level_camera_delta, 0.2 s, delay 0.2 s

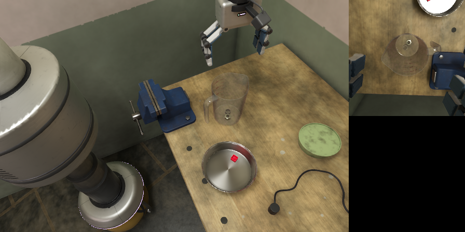R 99 419 480, 0 100 0, -98 0 -17, 120. Camera 1574, -11 81 58, 99 13 0

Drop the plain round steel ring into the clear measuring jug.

done
